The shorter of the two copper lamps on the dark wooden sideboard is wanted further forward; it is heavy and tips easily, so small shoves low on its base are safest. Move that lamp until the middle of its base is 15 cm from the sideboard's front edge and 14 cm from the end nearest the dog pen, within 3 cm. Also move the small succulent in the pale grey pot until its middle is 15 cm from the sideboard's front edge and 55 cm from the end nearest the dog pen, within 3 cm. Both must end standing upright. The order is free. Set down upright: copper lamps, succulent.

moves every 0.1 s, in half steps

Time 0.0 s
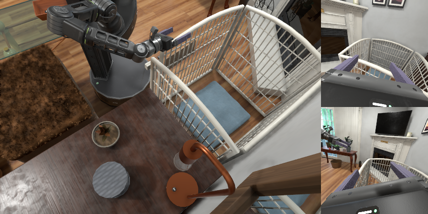C564 R540678444574512566565463434110e411644416 L570679563579533449444506417110e450606610

R499498502 L499500502
R494502493502504501500
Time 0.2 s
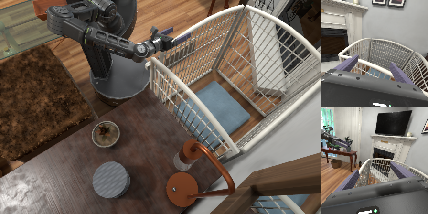C564 R540678444574512566565463434110e411644416 L570679563579534449444506417110e450606610

R486508482503510503500
R474512468505516504500
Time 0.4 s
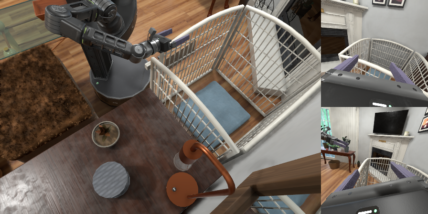C564 R539678442576512564563464431110e409644417 L571679563579534449444506417110e450606610

R465516457507522505500
R460520448509528505500
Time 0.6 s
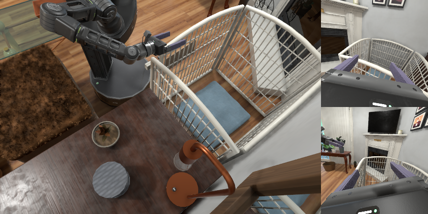C564 R534681436583512555556468423110e403644420 L570679563579533449444506417110e450606610

R458522443510532508500
R457522440510534508500
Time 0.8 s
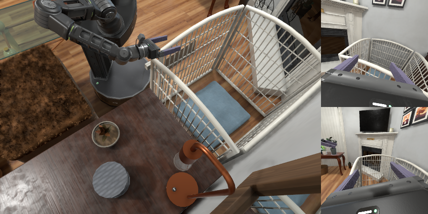C564 R530683429589513544546473416110e397644424 L570679563579533449444506417110e450606610

R457522440510534508500
R458522443510534508500
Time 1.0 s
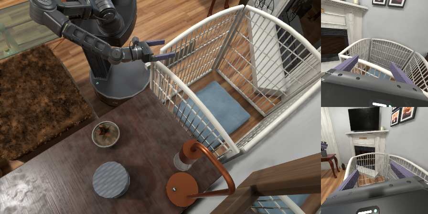C564 R525686422593514533535478409110e391644429 L570679563579533449444506417110e450606610

R459522445510532508500
R461522446510532506500
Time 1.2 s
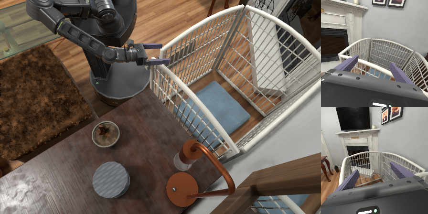C564 R520689416596516522524482405110e386643434 L570679563579533449444506417110e450606610

R461522446510534508500
R461520446510534508500
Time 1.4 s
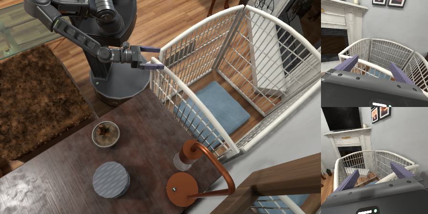C564 R517691412598518512515486402110e382644439 L570679563579533449444506417110e450606610

R462520449510534508500
R461520451510534508500
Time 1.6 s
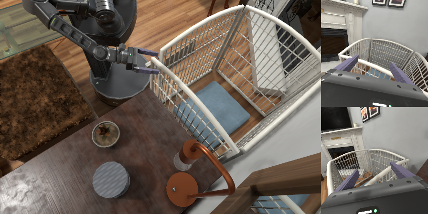C564 R512693404598521497499491400110e379644444 L570679563579533449444506417110e450606610

R461520451510534508500
R461520451512534509500
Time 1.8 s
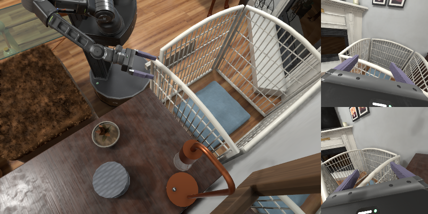C564 R507696399596524485486494401110e377645448 L570679564579533449444506417110e450606610

R459520450512534509500
R459522450510534508500
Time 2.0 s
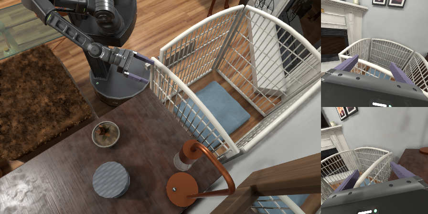C564 R504697395593527477477497403110e375645451 L570679564579533449444506417110e450606610

R459520450510534508500
R459520450510534508500
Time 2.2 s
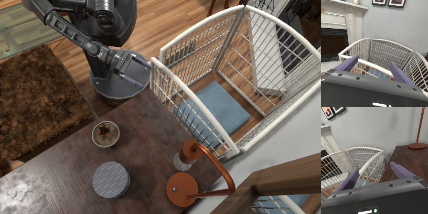C564 R499700389589531466465500406110e372648454 L570679563579533449444506417110e450606610

R459522452510534508500
R459522452510534508500
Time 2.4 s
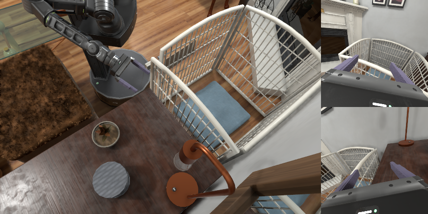C564 R493703382581536454450503414110e370653456 L570679564579533449444506417110e450606610

R459520452510534508500e489534502
R457520451512534509500e493528495
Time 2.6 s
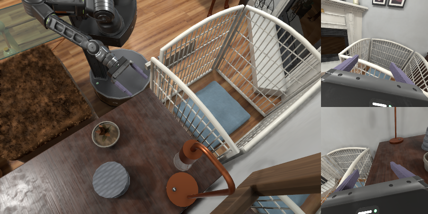C564 R489705376574540446439505421110e369657456 L570679564579533449444506417110e450606610

R455522450512534509500e498528489
R455522450510534508500e504508484 L500500500
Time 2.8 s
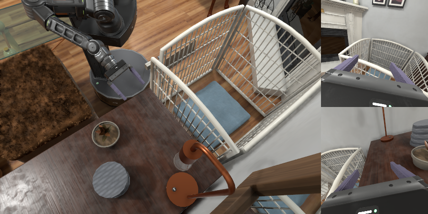C564 R484708371565545439429506430110e368660455 L570679564579533449444506417110e450606610

R454522452509534510500e510490480
R452522451509534510500e516472476
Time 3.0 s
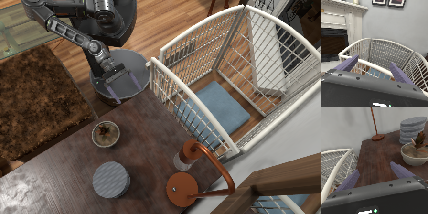C564 R478711365555550433421506439110e369659453 L570679563579533449444506417110e449607610

R451522449510534508500
R449522448510534508500
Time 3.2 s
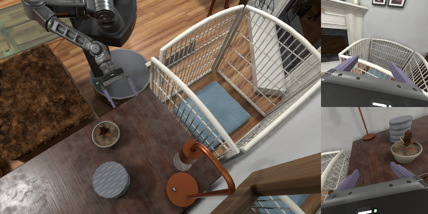C564 R473713359545554428413506450110e371656450 L570679563579533449444506417110e450606610

R447524447512534509500
R447526447512534509500
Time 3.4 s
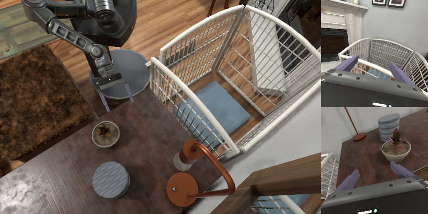C564 R467716353533558426408505462110e373655446 L570679563579533449444506417110e450606610

R447526447510534508500
R449524450510532508500
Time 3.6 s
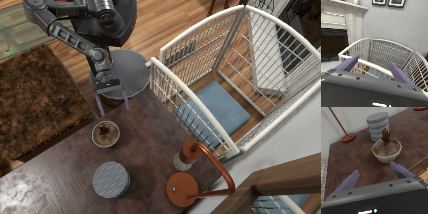C564 R461719347522562424403503474110e376654442 L570679563579533449444506417110e450606610

R451520455508528507500
R461516463506522507500
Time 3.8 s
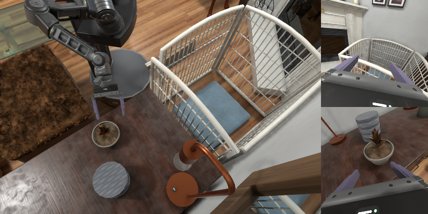C564 R457721344515564424402502482110e378654438 L570679563579533449444506417110e450606610

R473510475505516504500e515504478
R484506485503510503500
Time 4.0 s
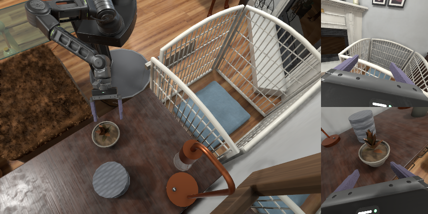C564 R454722340508566425401501489110e380654436 L570679563579533449444506417110e450606610

hold
hold
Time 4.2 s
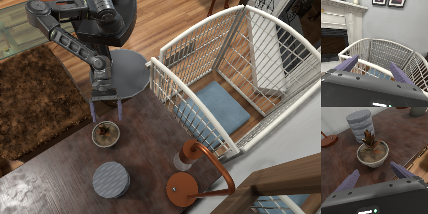C564 R453723340507566425400500490110e380654435 L570679563579533449444506417110e450606610

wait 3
R501498503
hold
hold
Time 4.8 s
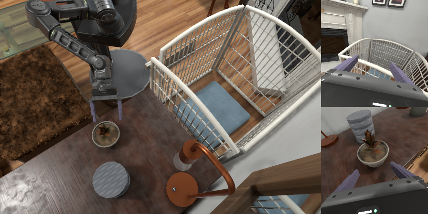C564 R453723340507566425400500490110e380654435 L570679563579533449444506417110e450606610

R500508489
R499518476
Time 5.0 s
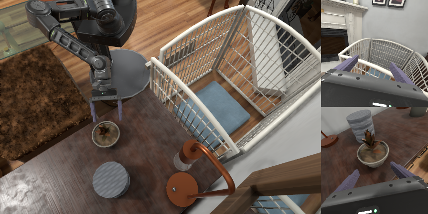C564 R453723339507566425400500490110e381654434 L570679563579533449444506417110e450606610

R498524467
R499524465
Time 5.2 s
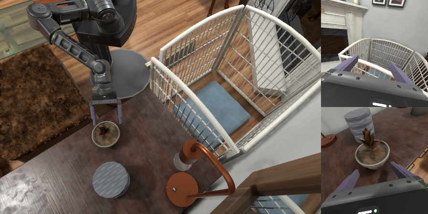C564 R453726335507566425400500490110e382656432 L570679563579533449444506417110e450606610

R500520468
R499514474
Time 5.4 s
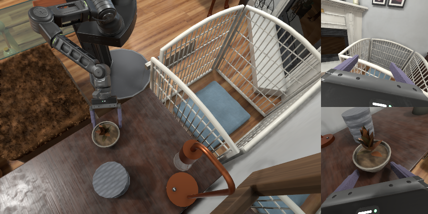C564 R453729331507566425400500490110e383658430 L570679563579533449444506417110e450606610

R500506478
R501502481
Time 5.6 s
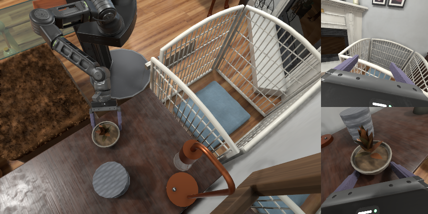C564 R453730328507566425400500490110e384659429 L570679563579533449444506417110e450606610

R503500482
R502498484
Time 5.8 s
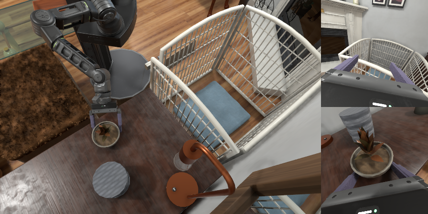C564 R453730326507566425400500490110e385660427 L570679563579533449444506417110e450606610

hold
R501498498
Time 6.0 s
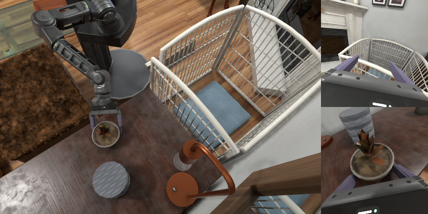C564 R453730325507566425400500490110e386660427 L570679563579533449444506417110e450606610

hold
R499498502498502499475
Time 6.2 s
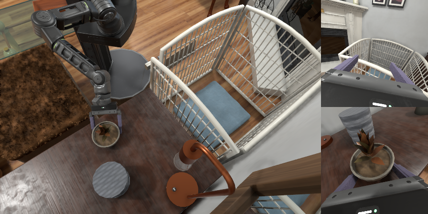C564 R453730325507566425400500490110e386660427 L570679563579533449444506417110e450606610

hold
R499498502500500500500
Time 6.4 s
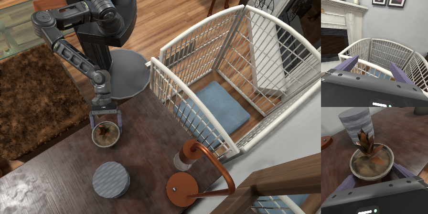C564 R453730325507565425400500491110e385660427 L570679563579533449444506417110e450606610

hold
hold
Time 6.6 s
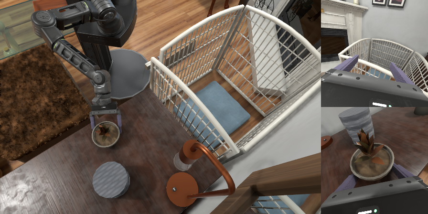C564 R453730325507566425400500491107e385660427 L570679563579533449444506417110e450606610

hold
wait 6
R488498491500502500500
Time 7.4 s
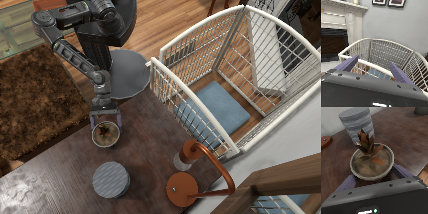C564 R453730325507566425400500491107e385660427 L570679563579533449444506417110e450606610

R476498478500504500500
R465498467500506500500
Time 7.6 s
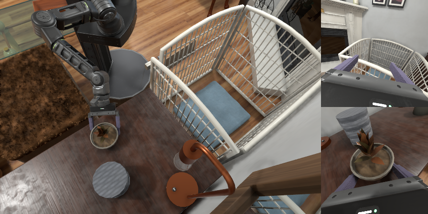C564 R451730323506566425400500492107e386660427 L570679563579533449444506417110e450606610

R461498461500506500500
R456498457500508500500
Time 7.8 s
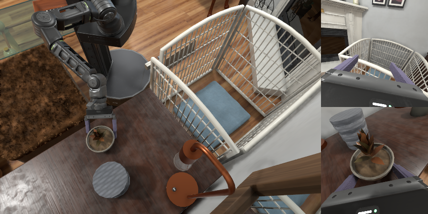C564 R447730318505566425400500494107e386660426 L570679563579533449444506417110e450606610

R456498457498508499500
R456498457497508501500
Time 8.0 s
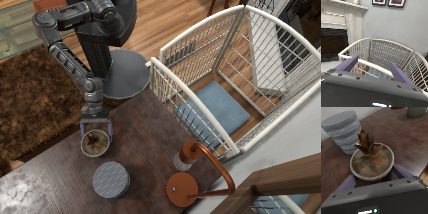C564 R442730313502566425400500497107e387661425 L570679563579533449444506417110e450606610

R457498455500508500500
R455498455500508500500
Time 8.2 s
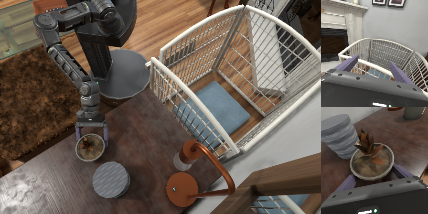C564 R437730308500566425400500500107e388662424 L570679563579533449444506417110e450606610

R456498457497508501500
R456498457497508501500
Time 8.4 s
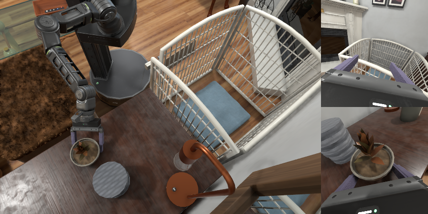C564 R432730303498566425400500503107e389663423 L570679563579533449444506417110e450606610

R456498457500508500500
R456498457500508500500
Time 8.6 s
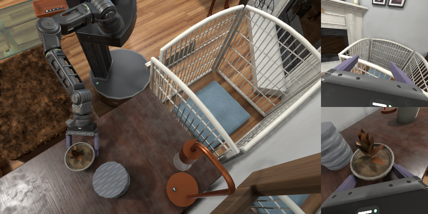C564 R427730298496566425400500506107e391664421 L570679563579533449444506417110e450606610

R456498457497506501500
R459498461497506501500
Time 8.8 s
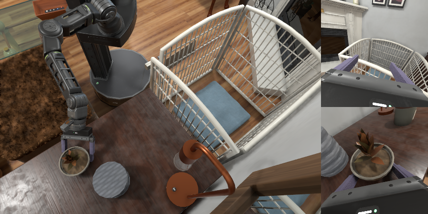C564 R424730294495566425400500507107e392666419 L570679563579533449444506417110e450606610

R462498466500508500500
R472498472500506500500
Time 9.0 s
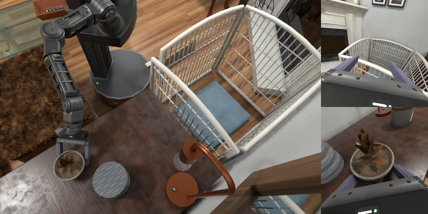C564 R419730289492566425401500511107e394668417 L570679563579533449444506417110e450606610

R480498479
R488498491497502501500
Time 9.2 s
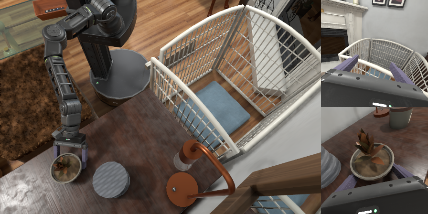C564 R416730287492566425401500512107e396669416 L570679563579533449444506417110e450606610

hold
hold
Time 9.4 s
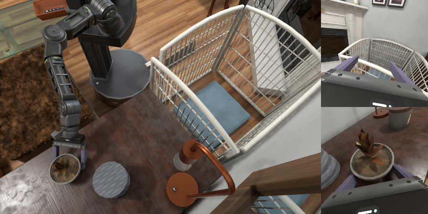C564 R416730286491565425401500512107e396669416 L570679563579533449444506417110e450606610

R499498502502500501510
hold
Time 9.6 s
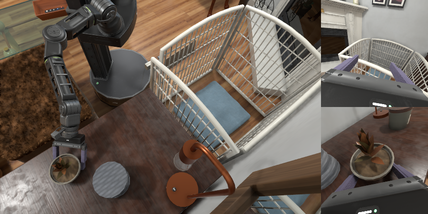C564 R416730286491566425401500512107e396669416 L570679563579533449444506417110e450606610

R500498504
R504496519
